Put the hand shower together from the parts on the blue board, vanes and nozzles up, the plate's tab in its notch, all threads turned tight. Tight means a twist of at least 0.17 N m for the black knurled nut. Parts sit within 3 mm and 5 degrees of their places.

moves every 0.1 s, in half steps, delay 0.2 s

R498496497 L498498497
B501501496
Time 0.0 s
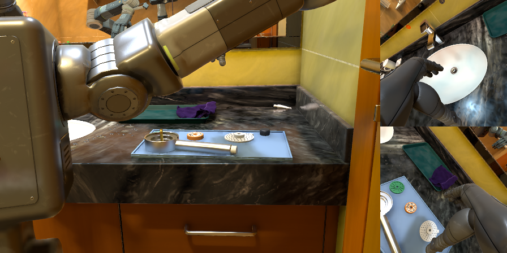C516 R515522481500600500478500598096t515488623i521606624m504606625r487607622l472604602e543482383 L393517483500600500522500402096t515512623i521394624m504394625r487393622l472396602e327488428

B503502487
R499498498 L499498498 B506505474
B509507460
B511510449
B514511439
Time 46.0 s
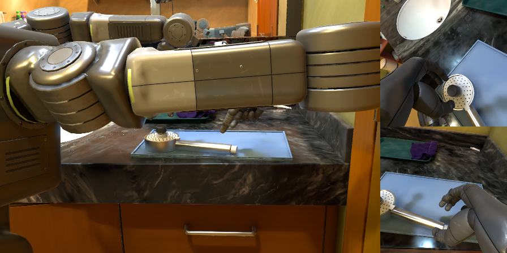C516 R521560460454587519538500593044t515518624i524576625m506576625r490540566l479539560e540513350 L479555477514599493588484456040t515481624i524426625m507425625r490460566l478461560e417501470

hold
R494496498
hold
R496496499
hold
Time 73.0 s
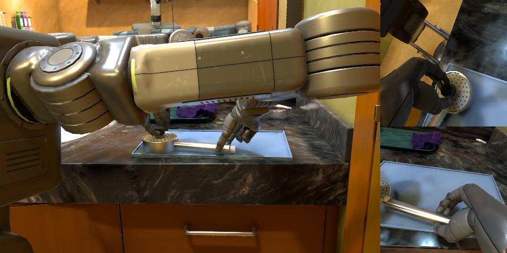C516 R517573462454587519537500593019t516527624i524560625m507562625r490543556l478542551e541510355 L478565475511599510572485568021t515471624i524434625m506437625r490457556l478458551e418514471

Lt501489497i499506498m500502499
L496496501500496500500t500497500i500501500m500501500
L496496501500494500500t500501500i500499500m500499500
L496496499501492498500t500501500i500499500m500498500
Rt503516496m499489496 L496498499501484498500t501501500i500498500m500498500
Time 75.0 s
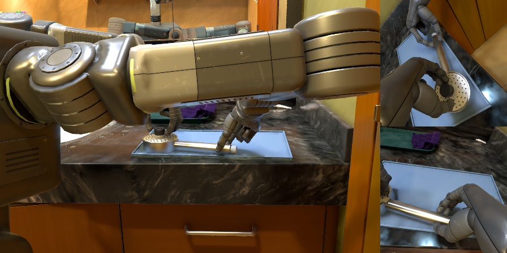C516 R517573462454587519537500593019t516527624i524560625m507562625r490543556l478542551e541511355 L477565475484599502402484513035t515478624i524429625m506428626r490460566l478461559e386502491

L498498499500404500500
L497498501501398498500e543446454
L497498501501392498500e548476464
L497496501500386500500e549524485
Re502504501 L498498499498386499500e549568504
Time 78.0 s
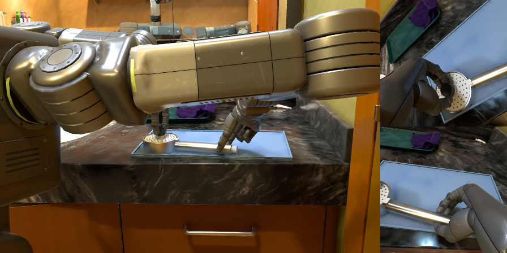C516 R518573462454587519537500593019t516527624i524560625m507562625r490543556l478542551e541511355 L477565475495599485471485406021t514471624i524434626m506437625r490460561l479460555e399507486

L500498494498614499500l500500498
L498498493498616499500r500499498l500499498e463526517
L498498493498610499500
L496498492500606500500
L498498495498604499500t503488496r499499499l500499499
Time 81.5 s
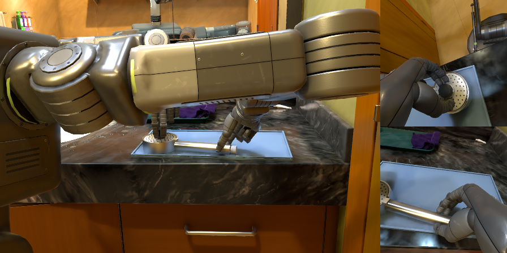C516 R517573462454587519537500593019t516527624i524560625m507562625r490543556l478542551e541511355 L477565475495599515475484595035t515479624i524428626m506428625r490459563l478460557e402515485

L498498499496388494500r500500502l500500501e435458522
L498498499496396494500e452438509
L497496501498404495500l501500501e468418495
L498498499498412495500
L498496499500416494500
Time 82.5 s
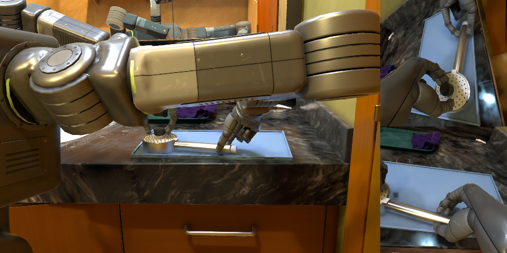C516 R517573462454587519537500593019t516527624i524560625m507562625r490543556l478542551e541511355 L477566475492600496409491460035t515478624i524428626m506428626r490459566l479460559e385489487

L499498497505388498500e576502463
L501496498505384498500e579544474
L499498497505384498500e580586481
L496500499504386499500e581598475
L496500499506390502500
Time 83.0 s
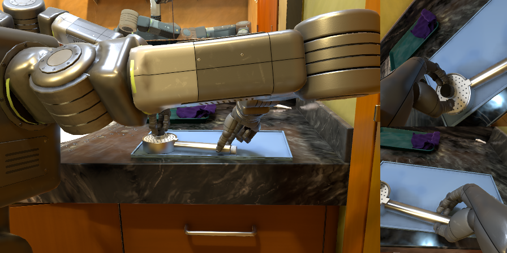C516 R517573462454587519537500593019t516527624i524560625m507562625r490543556l478542551e541511355 L477565475500600496479496402035t515478624i523428626m506428626r490459566l479460559e399493482

L497500497503410503500
L498498495503436503500
L496498499501468503500
hold
hold
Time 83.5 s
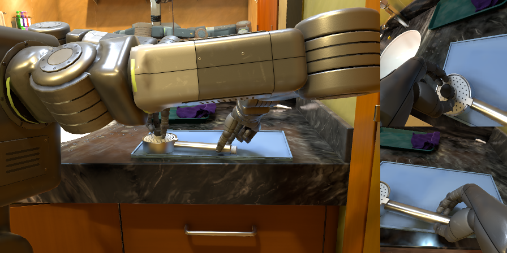C516 R517573462454587519537500593019t516527624i524560625m507562625r490543556l478542551e541510355 L477565475500600500554500416035t515478624i523428626m506428626r490459566l479460559e415509474

hold
L499498496t500496500i500505500m501505500
L500498494500504500500t500495500
L499498496500506500500t500495500i500506500m500506500
L498498499501506498500t500496500i500506500m500506500
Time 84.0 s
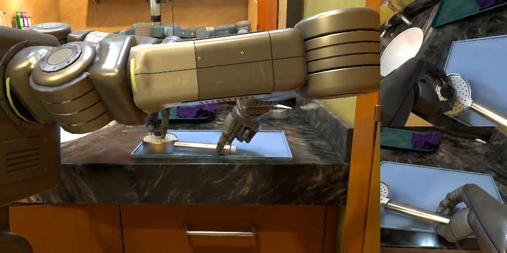C516 R517573462454587519537500593019t516527624i524560625m507562625r490543556l478542551e541510355 L477565475500600500554500416031t515476624i524431626m506431626r490459566l479460559e416509473

L498498499501510498500t500496500i500501500m500506500
L497498497500518500500t499500500i500502500m500501500
L499498497500536500500t501488497i499507498m500506497r500500499l500500499
L498498499498554499500t502477492i498514495m499511494r500500497l500500497
L498498499498576499500t502476491i498514495m499512494
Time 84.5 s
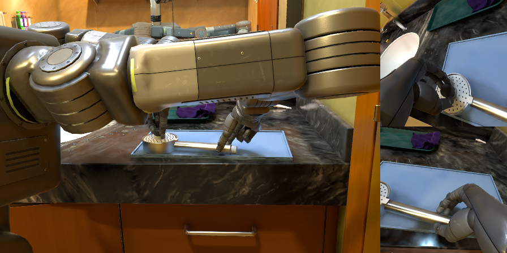C516 R518573462454587519537500593019t516527624i524560625m507562625r490543556l478542551e541510355 L477565474500600500540500408022t516472624i524434626m506435626r490459565l479460559e413508475

L498498499500594500500t502475491i498515495m499512495r500500497l501500498e437504548
L498496499501604498500t501474490i498517495m500512495r500500497l501499498e424520554
L498496499501604498500t501471488i498518494m500513494l500499498e418534554
L499496497501588498500t499471488r500500497l500500498
L499496497500570500500t497472488l500500498
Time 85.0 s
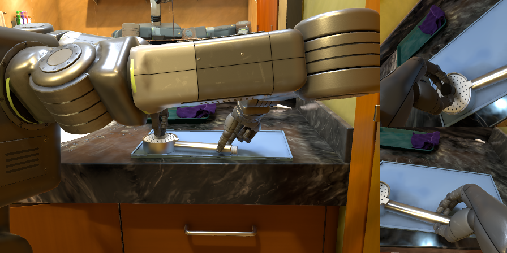C516 R518573462454587519537500593019t515527624i524559625m507562625r490543556l478542551e541511355 L477565474500600500471500404019t519470624i524435626m505438624r490460561l479460555e401508485

L499496496500552500500t495472488i498519493m501511495r500499497l500499498
L499496496500540500500
L499496496498524499500t491472488l500499498
Lr499499499
hold
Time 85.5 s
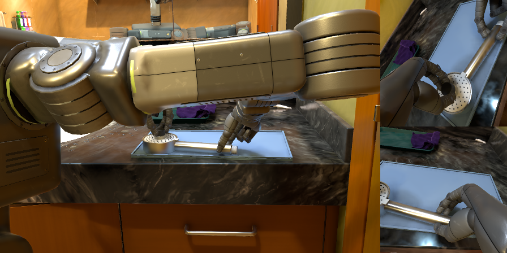C516 R518573462454587518537500593019t515527624i524559625m507562625r490543556l478542551e541511355 L477565475500600501428500431017t524469623i524434626m505440624r490459557l478459552e387513492

Lt488472488r500499499
hold
Rt502508498i500499500m499494498 L501496496498500499500t495486496i498510497m500505498
Rt499500500i500499500m500499500 L501496496498496499500t501500500i500501500m500501500
Rt500499500i500501500m500501500 L499496496498494499500t500501500i500499500m500499500r499500500
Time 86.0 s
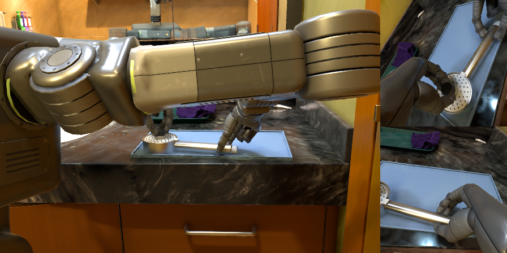C516 R518573462454587518537500593019t515527624i524559625m507562625r490543556l478542551e541511355 L477565475500600501427500431017t523469624i525434626m505440624r490458556l478458551e386513492

Rt500499500i500502500m500502500 L499496496t500501500i500498500m500498500
R496496499t501499500i500503500m500502500 L499496496t499501500i500498500m500497500
R496494499t501498500i500503500m500503500 L499494497t500502500i500498500m500497500
R496484499t500493500i500511500m500509500r500500503l500499503 L496484499t496508500i500493500m501489500r500501504l500501503e503486497
R498472499t500488500i500516501m500514500r500499504 L494468500t494513500i500488499m501482499e499476497
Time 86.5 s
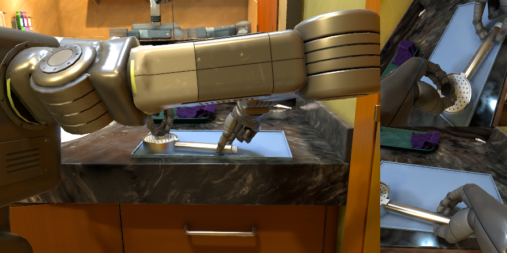C516 R518573462454587518538500593025t515524625i524562625m507565626r490543556l478542551e541511355 L477565474500600500429500430024t524472624i524431626m505436625r489458556l478458551e387512492

R501452496t500491500i500514501r500498507l501498506 L485448501t494511501i499491500m501486500r501503504l501502506e487466500
R505434491t500496500i500507500 L470430502t496507500m501494500r500501505
R510422484r500501503l500500503 L452420505t497503500l500500503
R514424477r500500502l500500502 L437428504t498501500r500499503l500500502
R519434477i500501500 L437442506r500500502
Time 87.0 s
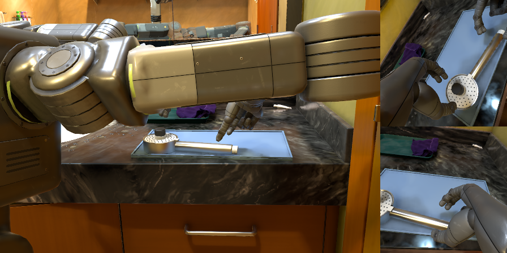C516 R519563461454587519538500593050t515514625i524578626m507579626r490541563l479539557e540510352 L473553475501600500429500429050t517485624i524420626m506420625r490460563l479461557e384506492

R518454479 L447462505r500500502
R511476487r500499501l501500501 L467480504l501500501
R504490493 L485492501
Rr500500501
hold
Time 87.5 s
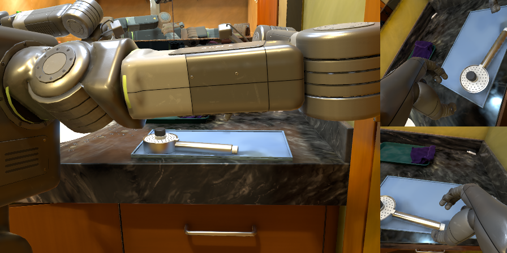C516 R523551456454587519538500593050t515514625i524579626m507579626r490540565l479539559e539513346 L461543476500600500429500429051t515486625i523420626m506420625r490460566l479461559e372501494

hold
hold
hold
hold
hold
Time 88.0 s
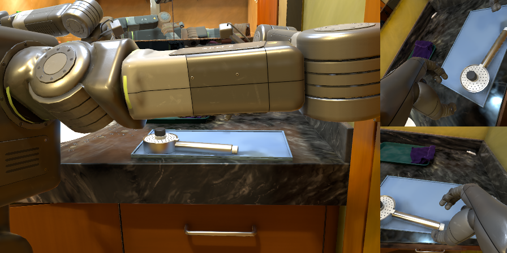C516 R523551456454587519538500593050t515514625i524579626m507579626r490540566l479539560e539513346 L461543476500600500429500429051t515486625i523420626m506420625r490460566l479461559e372500494

hold
hold
hold
hold
hold
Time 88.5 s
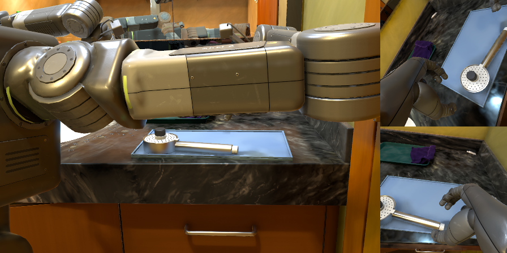C516 R523551456454587519538500593050t515514625i524579626m507579626r490540566l479539560e539513346 L461543476500600500429500429051t515486625i523420626m506420625r490460566l479461559e372500494

hold
hold
hold
hold
hold
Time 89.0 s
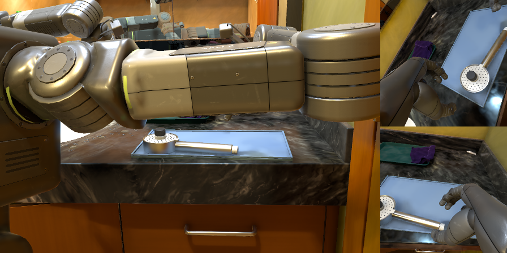C516 R523551456454587519538500593050t515514625i524579626m507579626r490540566l479539560e539513346 L461543476500600500429500429051t515486625i523420626m506420625r490460566l479461559e372500494

done
